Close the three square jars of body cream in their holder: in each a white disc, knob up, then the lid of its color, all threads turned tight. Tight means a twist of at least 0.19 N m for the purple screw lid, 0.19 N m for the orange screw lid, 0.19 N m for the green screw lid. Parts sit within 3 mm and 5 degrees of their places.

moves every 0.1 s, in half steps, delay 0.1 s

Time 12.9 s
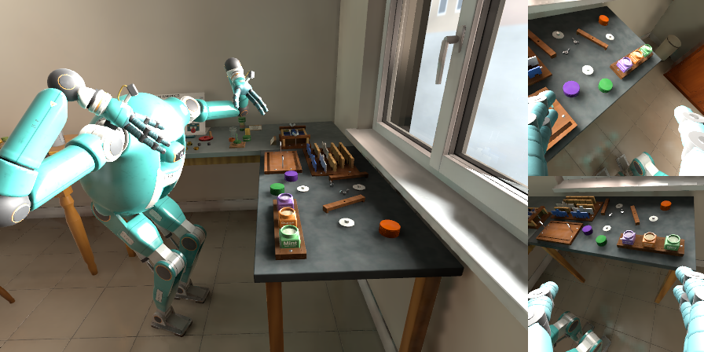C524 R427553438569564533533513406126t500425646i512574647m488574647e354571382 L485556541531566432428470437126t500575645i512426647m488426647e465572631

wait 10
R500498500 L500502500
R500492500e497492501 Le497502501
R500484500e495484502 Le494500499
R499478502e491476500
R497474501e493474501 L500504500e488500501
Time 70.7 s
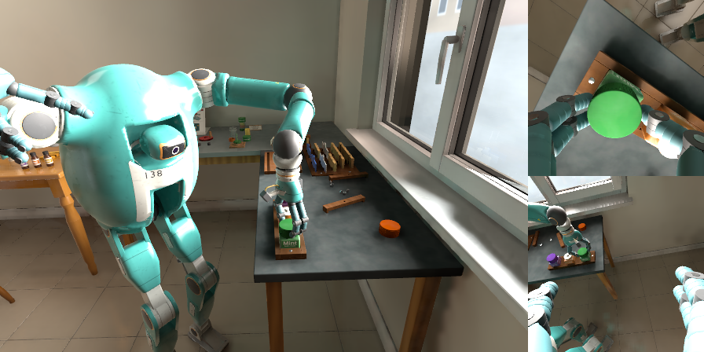C524 R417526358577564503493513401126t500425646i512574647m488574647e320540341 L512614412500600499467501594047t500532645i512468646m488468646e527540484

L496504498502540501500
hold
hold
Lt500480495i500517496m500516497
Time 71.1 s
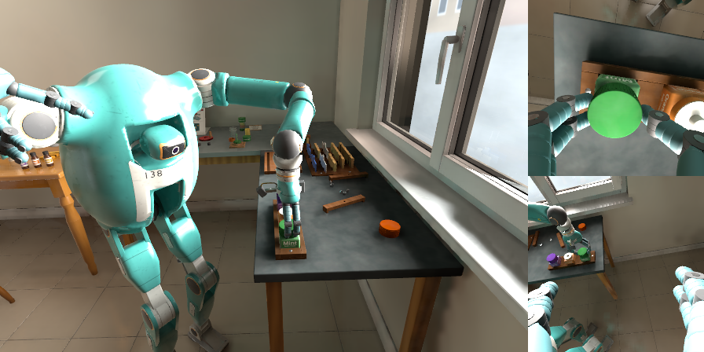C524 R417526358577564503493513401126t500425646i512574647m488574647e320540341 L512614412500600500491500600047t500532645i512468646m488468646e527539483

Lt500493499i500506499m500506499
Lt500501500i500499500m500499500
L496504500500492500500t500502500i500498500m500498500
L496502500499466502500t500502500i500497500m500497500
L498500499499436502500t500503500i500496500m500496500
L500498500500412500500t500505500i500496500m500496500
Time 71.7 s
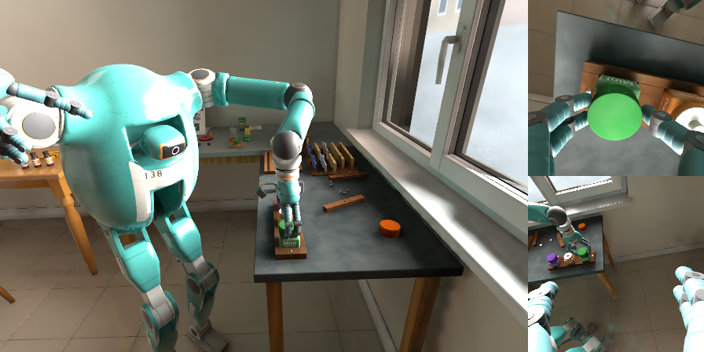C524 R417526358577564503493513401126t500425646i512574647m488574647e320540341 L512615412500600500475500597053t500535645i512465646m488465646e527540484

L500498500500396500500t500504500
L500500500500392500500
L501500498500392500500e499504497
L499500497500390500500
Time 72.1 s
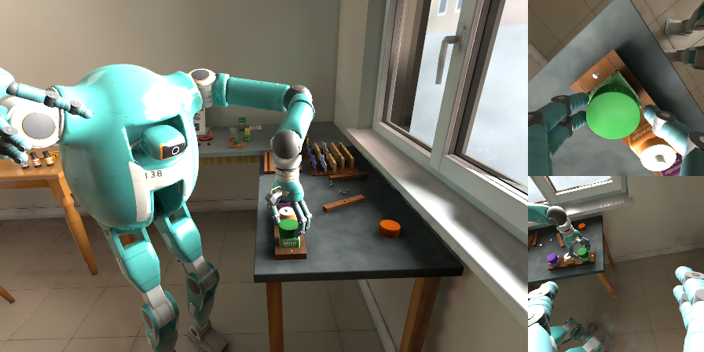C524 R417526358577564503493513401126t500425646i512574647m488574647e320540341 L512614412500600500410500543060t500539645i512462646m488462646e526542484

L499500497500390500500
L500502500502392501500
L500500500500392500500
L501500498500390500500
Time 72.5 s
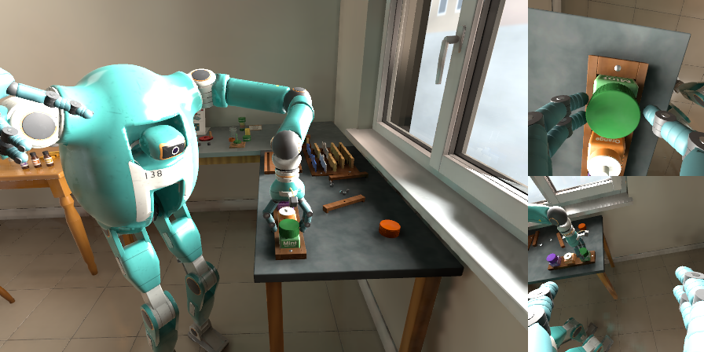C524 R417526358577564503493513401126t500425646i512574647m488574647e320540341 L512614411500600500404500473060t500539645i512462646m488462646e526544484

L501500498500390500500
L501500498500390500500
L500500500500392500500
L502500501500392500500
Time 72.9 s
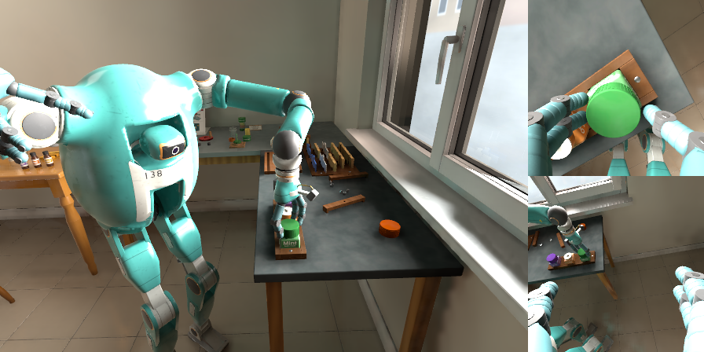C524 R417526358577564503493513401126t500425646i512574647m488574647e320540341 L512614411500600500454500411060t500539645i512462646m488462646e525547484

L502502501500390500500
L503502499500390500500
L502500501500392500500
L500498500500392500500e498506504
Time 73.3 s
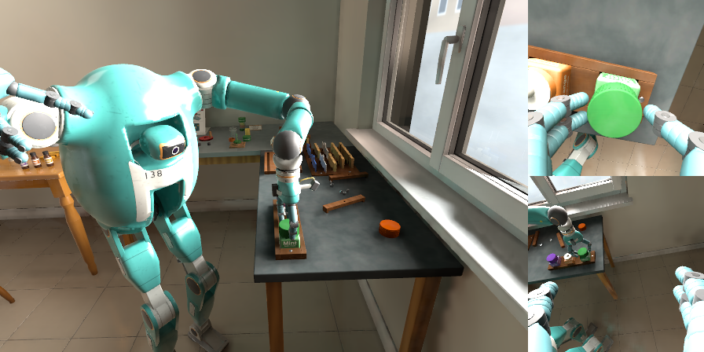C524 R417526358577564503493513401126t500425646i512574647m488574647e320540341 L512614411500600500543500410060t500539645i512462646m488462646e525550485

L500500500500394500500
L500502500500406500500
L501502503500424500500
L502500501500458500500
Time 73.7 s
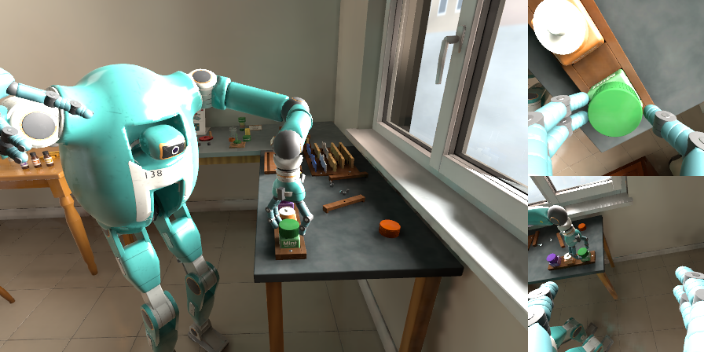C524 R417526358577564503493513401126t500425646i512574647m488574647e320540341 L512615411500600500591500458060t500539645i512462646m488462646e524552485

L500500500500486500500
hold
hold
Lt500496500i500504500m500504500
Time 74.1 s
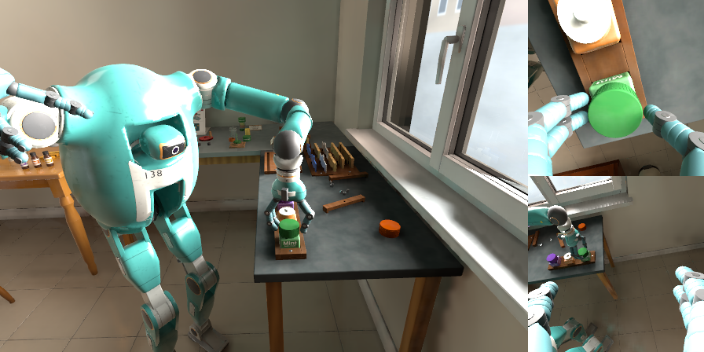C524 R417526358577564503493513401126t500425646i512574647m488574647e320540341 L512614411500600500593500464060t500539645i512462646m488462646e524552485

L500500500500506500500t500488500i500512500m500512500
L500502500500532500500m500512500
L500502500500560500500t500498500i500501500m500501500
L500502500500582500500t500489497i500507498m500506498
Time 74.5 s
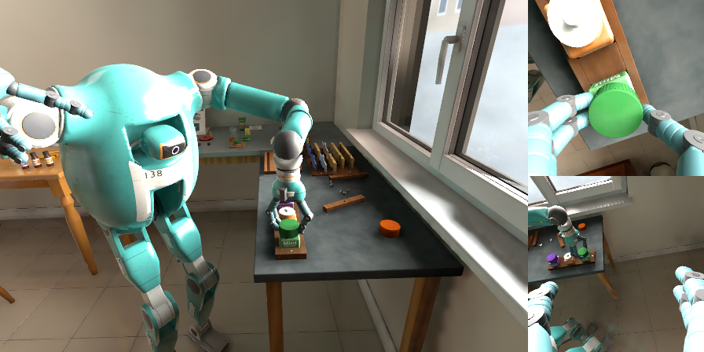C524 R417526358577564503493513401126t500425646i512574647m488574647e320540341 L512615411500600500578500437050t500534646i512467647m488467647e524551485

L501502498500594500500t500479494i500515496m500514496
L498502499500600500500t500475492i500519495m500518495
L498502499500602500500
L498502499500602500500t500474492i500521495m500520495
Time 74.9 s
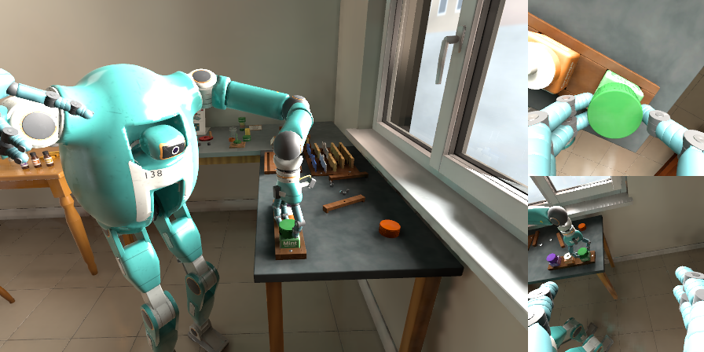C524 R417526358577564503493513401126t500425646i512574647m488574647e320540341 L512615411500600500524500403047t500532645i512468646m488468646e525549484

L498500499500602500500
L498500499500602500500
L497500501500602500500
L497500501500602500500
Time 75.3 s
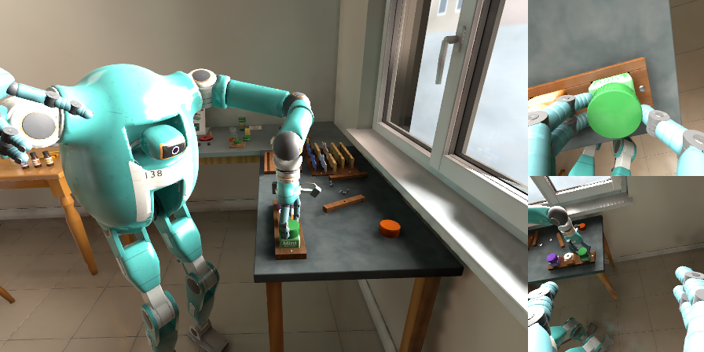C524 R417526358576564503493513401126t500425646i512574647m488574647e320540341 L512615411500600500450500413047t500532645i512468646m488468646e525546484

L498502499500602500500
L498502499500602500500
L497500501499602502500
L497500501499602502500
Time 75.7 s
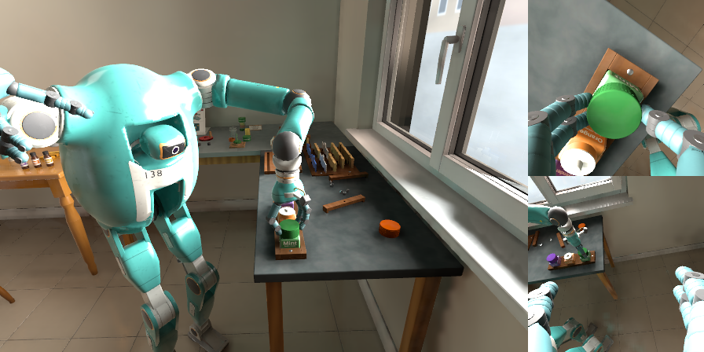C524 R417526358577564503493513401126t500425646i512574647m488574647e320540341 L512615412500600500404500472047t500532645i512468646m488468646e526544484

L498502499500602500500
L498500499500602500500
L498500499500602500500
L497502501500602500500
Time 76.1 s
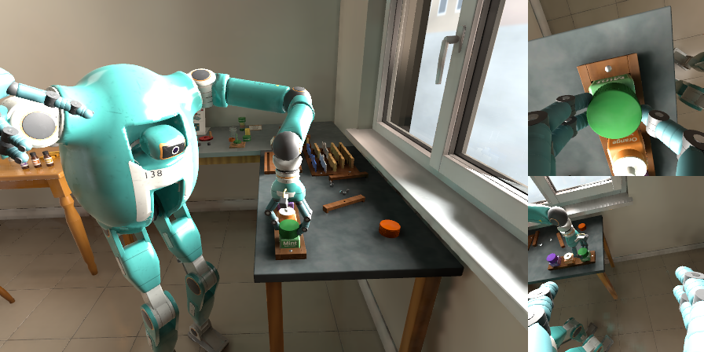C524 R417526358577564503493513401126t500425646i512574647m488574647e320540341 L512615412500600500411500546047t500532645i512468646m488468646e526542484

L497502501500598500500
L498500499499586502500
L498500499499568502500e501488498
L498500499500540500500
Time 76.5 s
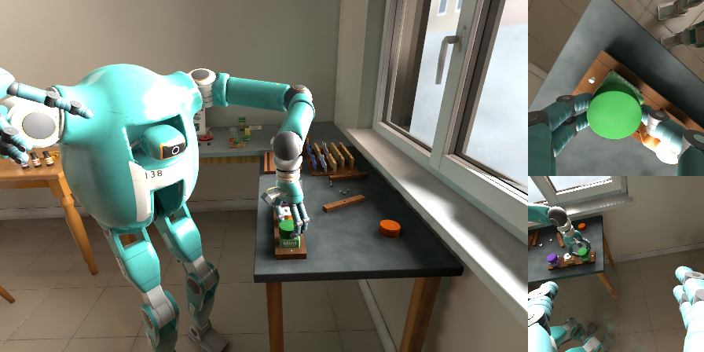C524 R417526358576564503493513401126t500425646i512574647m488574647e320540341 L512615412500600500455500589047t500532645i512468646m488468646e526540484

L496500498
L496500498500508500500
hold
hold
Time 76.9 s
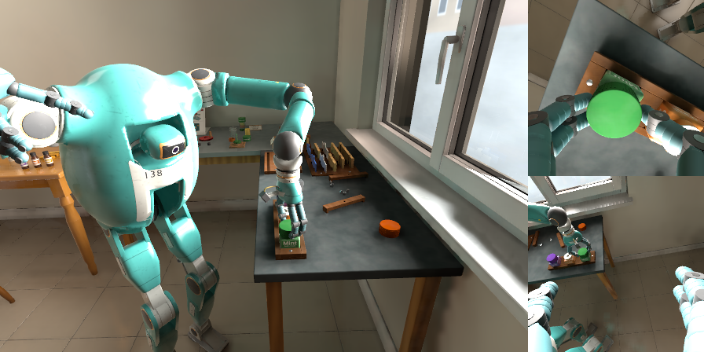C524 R417526358576564503493513401126t500425646i512574647m488574647e320540341 L513615412500600500459500591047t500532645i512467646m488468646e526540484

Lt500480495i500518496m500515497
L495500498499504502500t500493499i500506499m500505499
Lt500501500i500499500m500499500
L495500498500502500500t500502500i500498500m500498500
Lt500503500i500497500m500497500
L498496499500500500500t500503500i500496500m500497500
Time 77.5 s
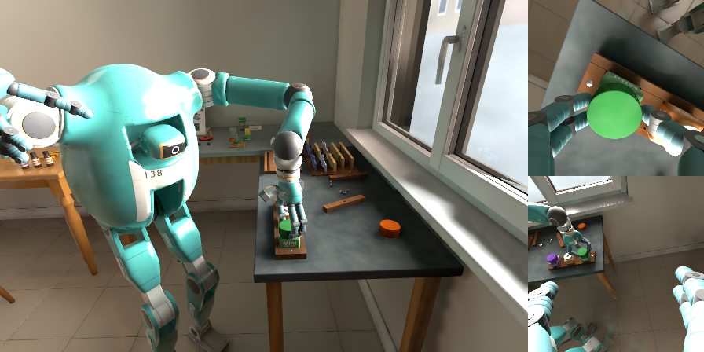C524 R417526358577564503493513401126t500425646i512574647m488574647e320540341 L512615412500600500459500591052t500535645i512465646m488465646e526540483

L502476501500498500500t500505500i500496500m500495500
L507452505498490499500i500497500
L525446518492462492500t500503500
L544456530484432486500m500499500
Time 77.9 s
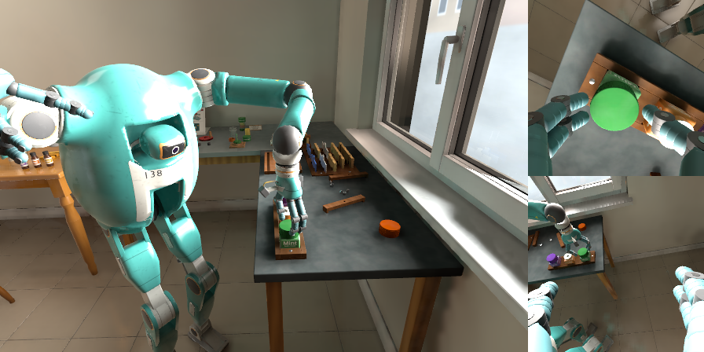C524 R417526358577564503493513401126t500425646i512574647m488574647e320540341 L513608412501600498453502588061t500539645i512461646m488461646e527535487

L555474535478416486500
L558490537474412489500
L557498538473412492500
L557500538469414495500
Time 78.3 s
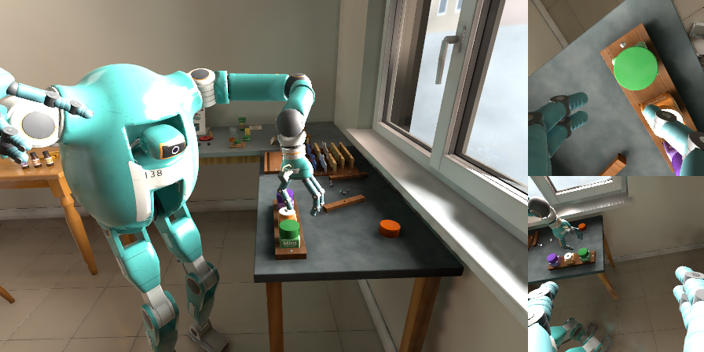C524 R417526358577564503493513401126t500425646i512574647m488574647e320540341 L525603420515598487412520543062t500540645i512461646m488461646e528533502

L558502537466412498500
L558504537464412502500
L559506539463412505500
L561508540459412508500e486500557
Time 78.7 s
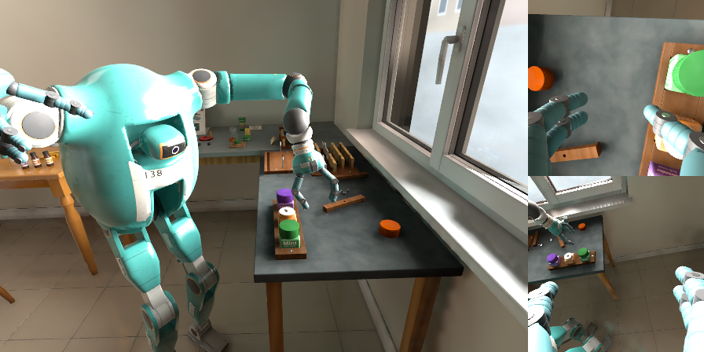C524 R417526358577564503493513401126t500425646i512574647m488574647e320540341 L538604428528593477406522475062t500540645i512461646m488461646e525534516

L564508539458410512500
L566508540457410518500
L566508540456412520500
L565512542455412522500
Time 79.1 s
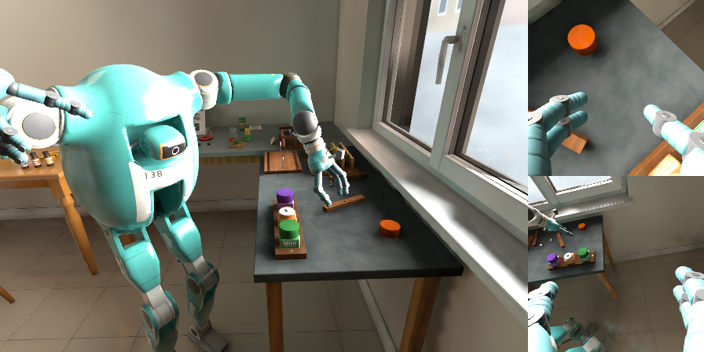C524 R417526358577564503493513401126t500425646i512574647m488574647e320540341 L554606438537588469450491414062t500540645i512461646m488461646e522535527

L564512539456414525500
L562512538458418525500
L550510531464436521500
L534508522476456516500
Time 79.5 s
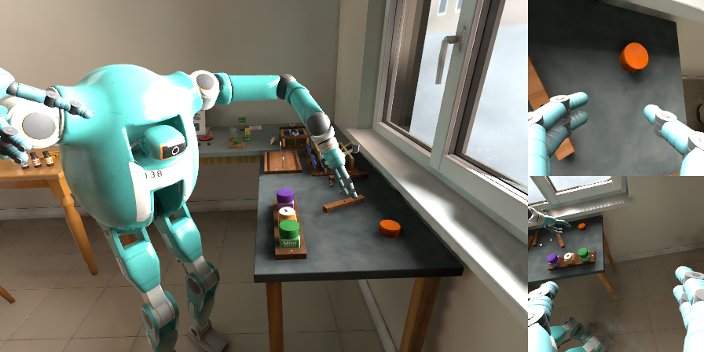C524 R417526358577564503493513401126t500425646i512574647m488574647e320540341 L566608445541585467504462408062t500540645i512461646m488461646e519537533

L518502510488476508500e498496504
hold
hold
hold
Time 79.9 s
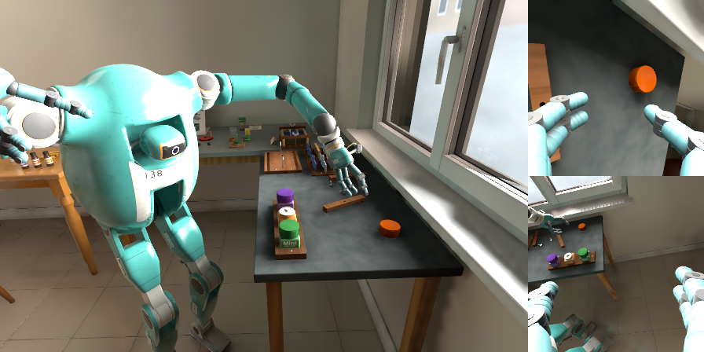C524 R417526358577564503493513401126t500425646i512574647m488574647e320540341 L569609447542584466520455413062t500540645i512461646m488461646e519537533

B501501499
B509504492
B521509481
B531512472
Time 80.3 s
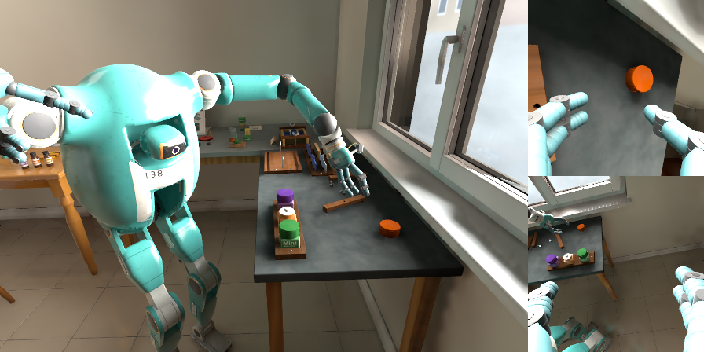C524 R418526357577564501491513401126t500425646i512574647m488574647e322540342 L572608442541584465517455412062t500540645i512461646m488461646e525537529

B532513472
B522509481
L495496502
hold
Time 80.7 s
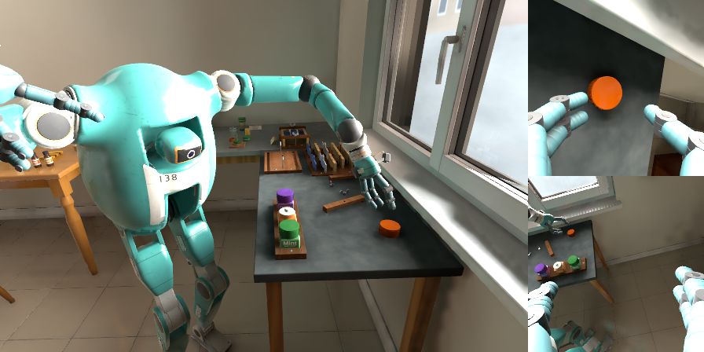C524 R424526351576565497485513402126t500425646i512574647m488574647e325540343 L583609427538585463512456411062t500540645i512461646m488461646e539537518

hold
hold
hold
hold
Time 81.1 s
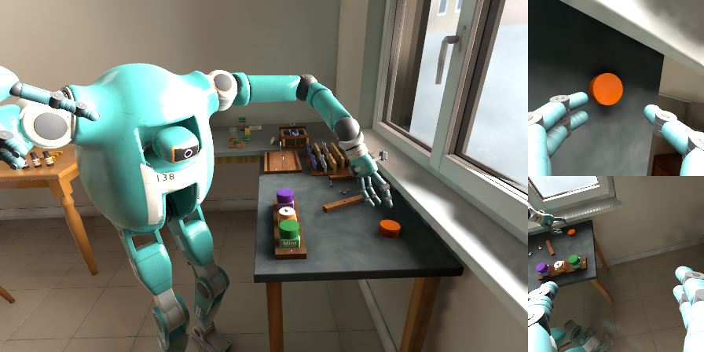C524 R423526352576564497485513402126t500425646i512574647m488574647e324540344 L581609428538584463512455411062t500540645i512461646m488461646e538537518

hold
L505506498503490512500
L514516493508478526500
L519524487514468537500
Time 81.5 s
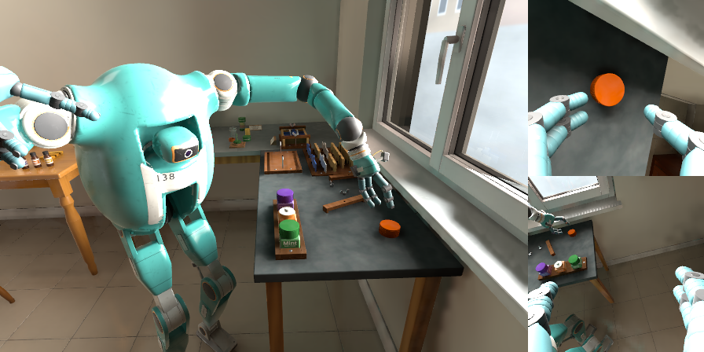C524 R422526352577564497485513402126t500425646i512574647m488574647e324540344 L582610428533589468523459412062t500540645i512461646m488461646e540538515

L520526485519462541500
L520526485521458542500
L520528485524458539500
L517532486523464532500
